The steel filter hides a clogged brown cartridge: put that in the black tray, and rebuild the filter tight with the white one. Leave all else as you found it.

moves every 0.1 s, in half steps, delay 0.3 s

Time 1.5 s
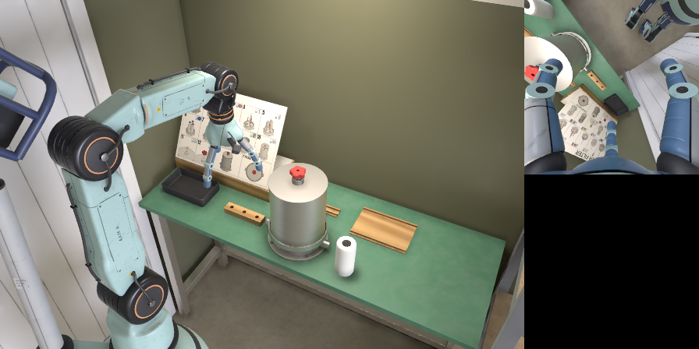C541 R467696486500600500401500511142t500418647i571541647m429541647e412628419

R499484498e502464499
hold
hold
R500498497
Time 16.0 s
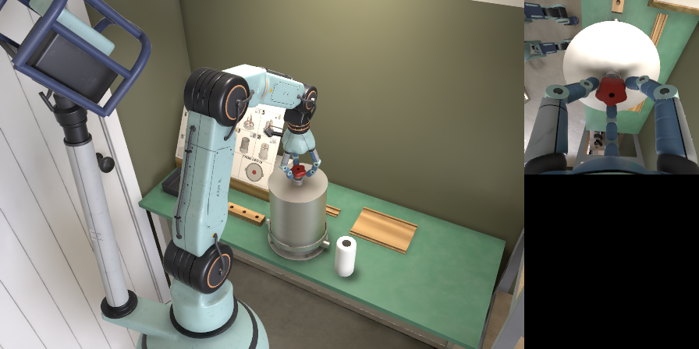C541 R514726513500600500579500561044t500471648i527516647m474515647e470623451

Rt500520492i477487490m518490490
Rt500520492m519489490
R502500501500494500500t500518493i479487491m518490492
R502500501500470500500
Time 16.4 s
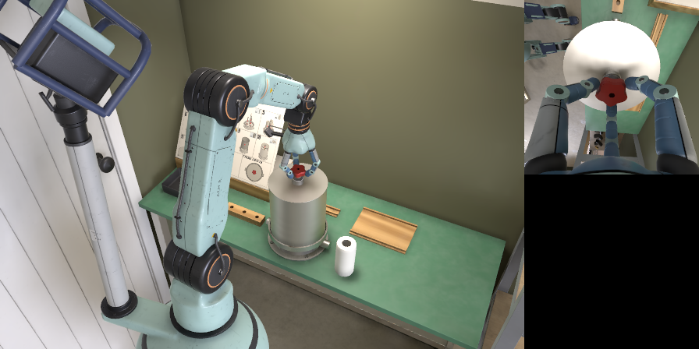C541 R515726513500600500579500561041t500472647i526515647m476514646e470623451

R500500500500442500500t500520492i477485489m520488490
R500498500500420500500t500522491i474484487m523487488
R500498500500408500500t500524490i472483485m525485486
R500498500500404500500
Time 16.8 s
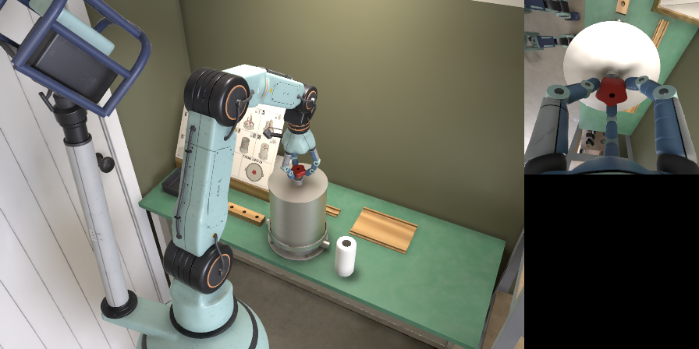C541 R515726513500600500569500572041t500472647i526515647m476514646e470623451

R500500500500400500500i472482485
R500500500500398500500
R499498502500400500500
R499498502502402501500
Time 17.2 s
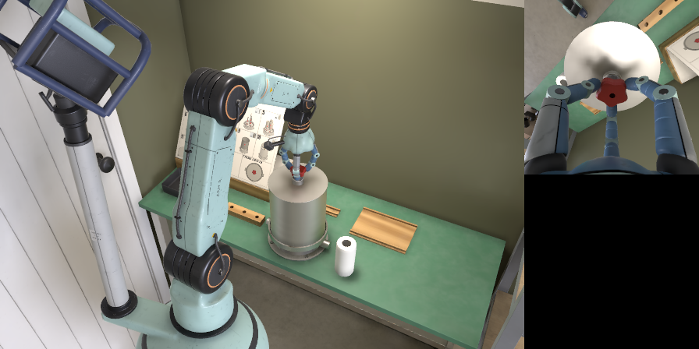C541 R515725513500600499507501600040t500473647i525516647m476514646e470623451

R500498500502402501500
R500498500501402498500
R500498500501400498500
R500500500500400500500
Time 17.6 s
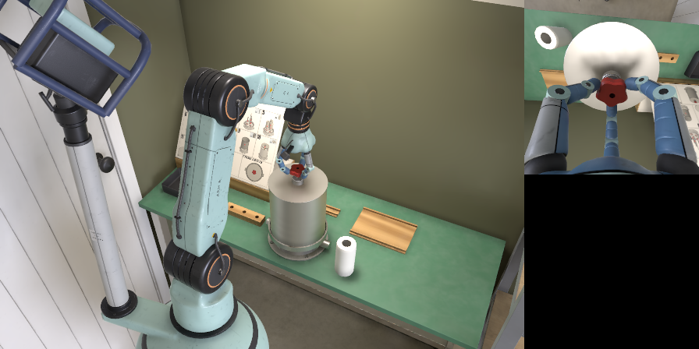C541 R514725513499600500436500577040t500473647i526515647m476514646e470623451

R500500500500400500500
R500498500500402500500
R500498500500404500500
R500498500500414500500
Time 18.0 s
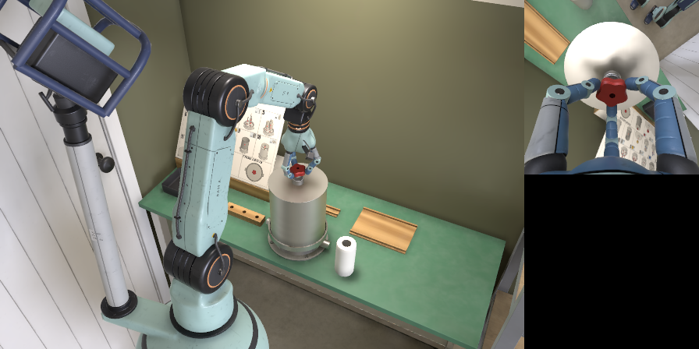C541 R514725513500600500402500522040t500473647i526516647m476514646e470623450

R500500497500430500500
R500500497501458498500
Ri473481485m526486486
R500500500500498500500
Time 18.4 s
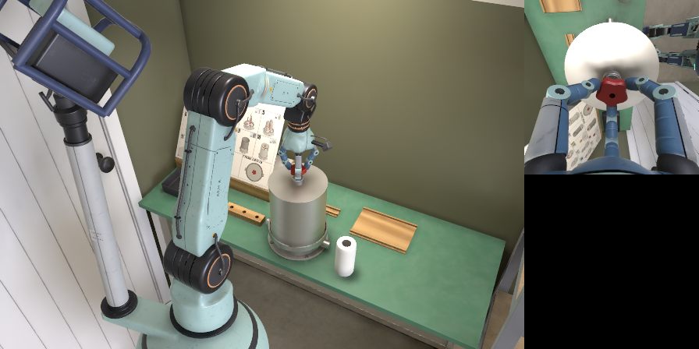C541 R514725513500600500414499448040t500473647i525516647m476514646e470623451

hold
hold
R501478498t500518493i480486490m519490491
R498456499t500517493i480486491m518490491
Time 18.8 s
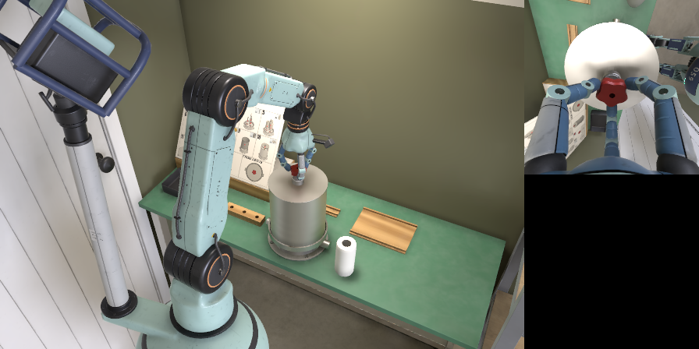C541 R514725513500600500422500438040t500473647i526515647m477514646e470623450

R484440500500504500500
R466440500500508500500i479486490
R435466493500518500500
R410502483499530502500
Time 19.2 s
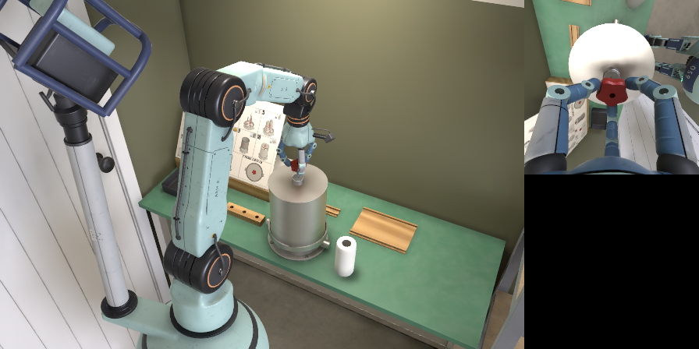C541 R514719513500600500421500438041t500473647i526515647m477514646e469622448

R403536469499544502500t500518493i478485489m519489491
R406562456499554502500t500520492i475484487m521487489
R416578451500564500500t500522490i472482485m524486487
R423588452502572501500t500523490i471482484m525485486
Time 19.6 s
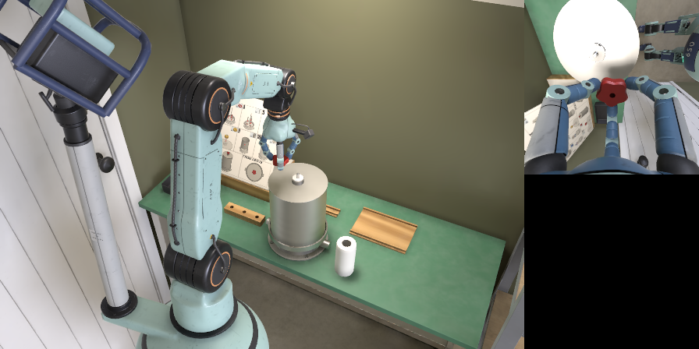C541 R499714511500600500412500453041t500473647i526515647m477514646e462619441

R433596465500576503500
R443602484499578502500
R454606509499578502500
R460610526502578501500
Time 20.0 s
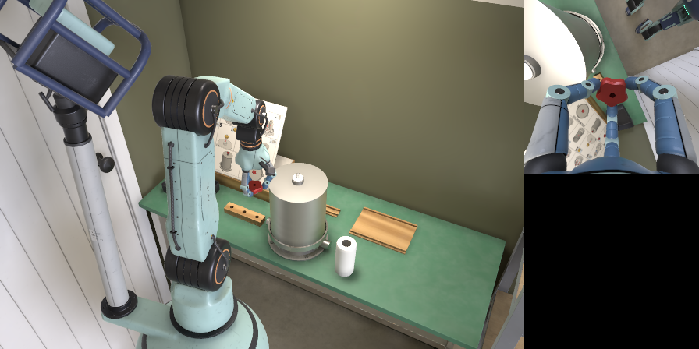C541 R481732501501600500400501501040t500473647i526515647m477514646e458618435

R469612544502572501500
R478610555502566501500
R486612558502556501500
R491612552502544501500
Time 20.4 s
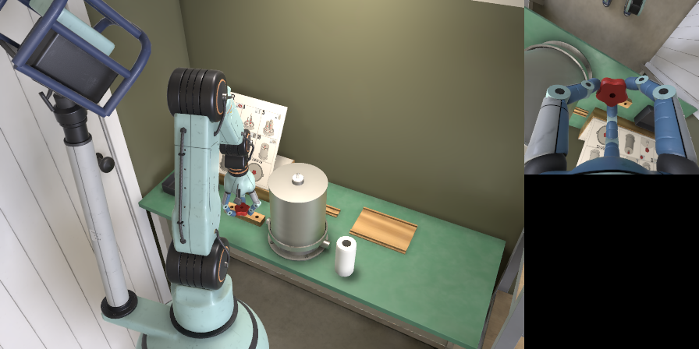C541 R472753503500600500413501550040t500473647i526515647m477514646e461622451

R495606537502530501500
R498592524503518500500
R500568513
R499546504500502500500
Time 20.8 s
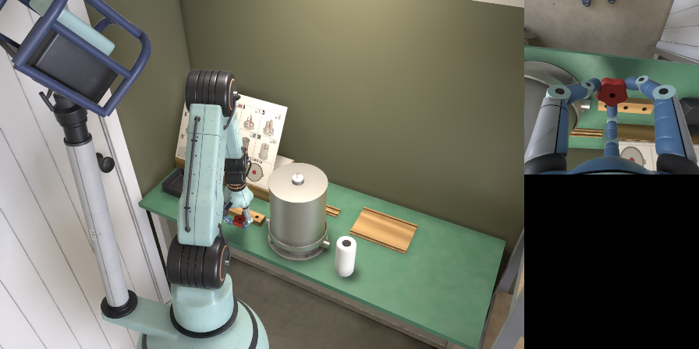C541 R468781515500600499444501583040t500473647i526515647m477514646e464637477

R502524501500502500500
R502508501t501520491i474483486m522486488
Rt501517494i479486490m517489492
Rt501517494
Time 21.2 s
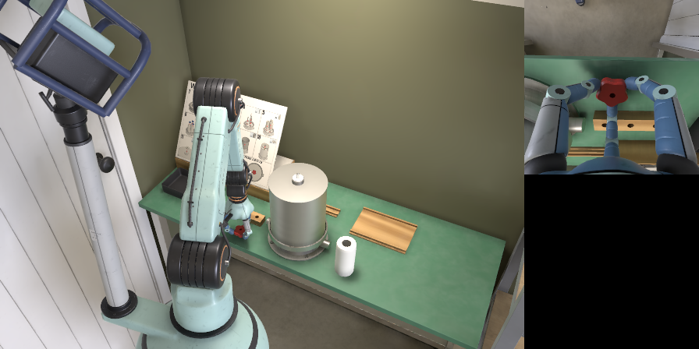C541 R467794518500600499449501586040t500473647i526515647m477514646e465649490

Rt501513495i484489493m513492494
R500498500t500505498i494496498m505497498
Rt500499500i501501500m499501500
R500498500t500497500i503502500m498502500
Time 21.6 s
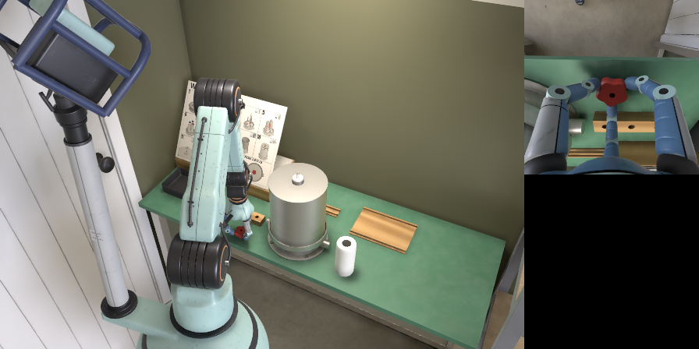C541 R468794518500600500449500586041t500473647i526515647m477514646e465650490

R500494500t500496500i504502500m496502500
R500476500t500489499i508505499m490505500
R500456500t500491499i506503499m492504500
R502430501500504500500t500495500i503501500
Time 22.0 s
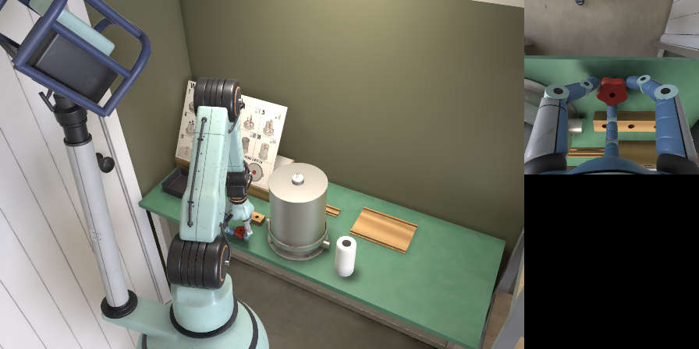C541 R468794518500600500449500586046t500470647i529517647m475516646e465649490

R503410500500508500500t500499500
R506392499500520500500
R507382501500532500500i499500500
R512376502500544500500
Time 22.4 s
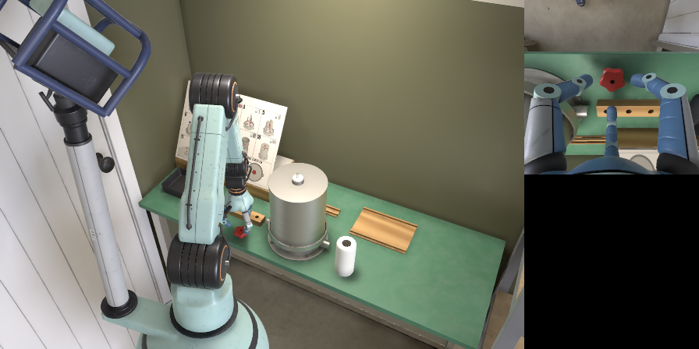C541 R468782518500600500451500587063t500461647i535520646m466520646e464643484

R517376501499554502500
R524378499497562500500
R533380498497568500500
R544382497497572500500
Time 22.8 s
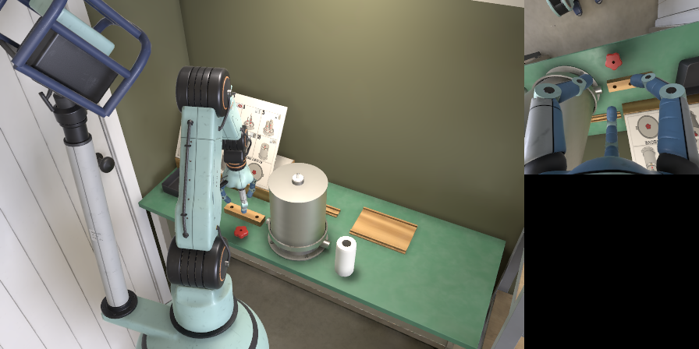C541 R470756518500600501475499597063t500461647i534520647m466520646e462628465

R557386498499574502500
R573400496500572500500
R589420493498568499500
R607452493497560500500
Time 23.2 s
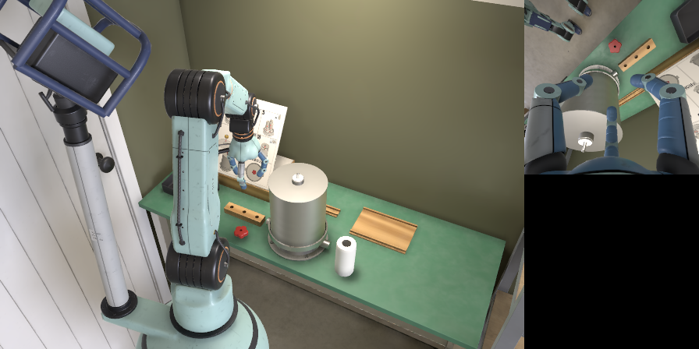C541 R478730517500600500526500597063t500461647i534520647m466520646e461621448

R619484492498552499500
R611524491498538499500
R590554492498526499500
R556564495500514497500
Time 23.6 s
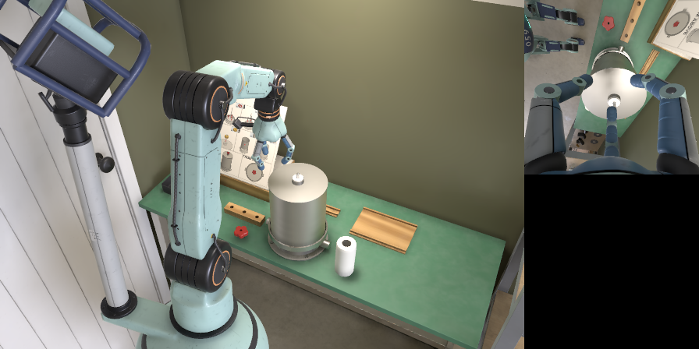C541 R498715515499600500567500574063t500461647i534520647m466520646e462619443

R525562498500506497500
R508554499
R503544500
R500524500
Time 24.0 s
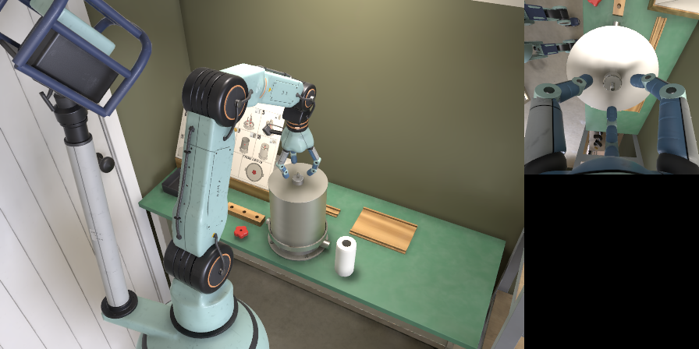C541 R514726513499600500579501561063t500461647i534520647m466520646e470623450

R500508500
hold
hold
Rt500506500i495497500m504497500
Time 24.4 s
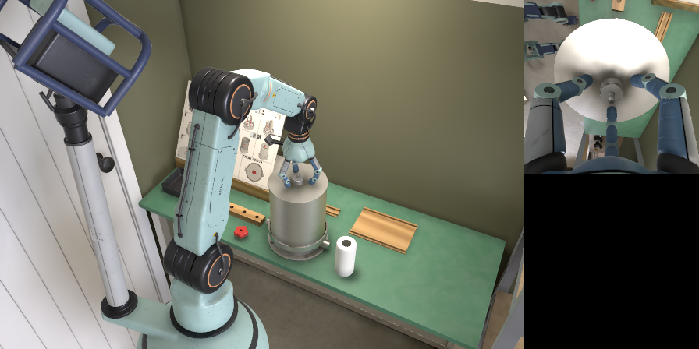C541 R514733513500600500579500561063t500461647i534520647m466520646e472625453

Rt500512500i490494500m510494500
Rt500512500i489494500
Rt500512500i489494500m510494500
Rt500512500i489494500m510494500
Rt500510500i490494500m510494500
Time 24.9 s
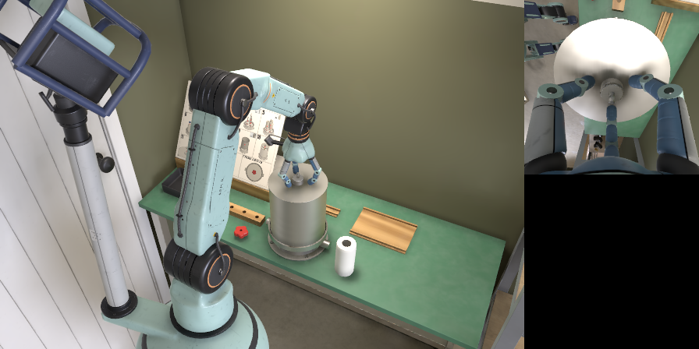C541 R515733513500600500579500561053t500467647i530517647m470518646e472625453

Rt500504498i493496497m504497498
Rt500515492i481488488m516490490
R500502500t500524485i470481477m528484480
Rt500521489i474484483m523487486
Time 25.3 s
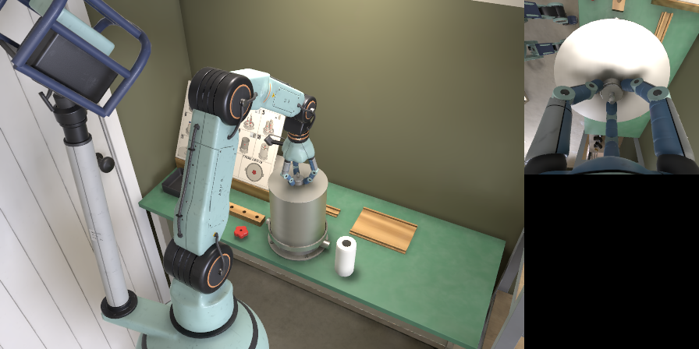C541 R514733513500600500579500561031t500478648i521513648m480512647e472625453

R500496500t500519490i477485485m520488488
R500480500
R500464500t500520490i476484484m522487487
R500448500t500523488i473482481m525485484
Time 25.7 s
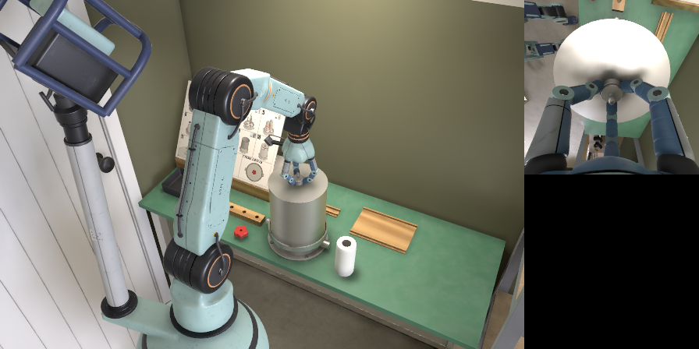C541 R514734513500600500579500561028t500479646i519512646m481511646e472625453

R500440500t500525486i470480478m528484481
R503436500t500526485i469479477m529483480
R510438500
R534442502
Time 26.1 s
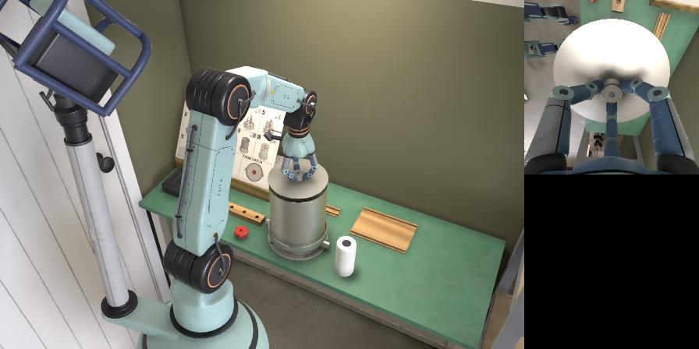C541 R514728513500600500579500561028t500479646i519512646m481511646e471623451

R563448505
R586470506
R597494508
R601514506
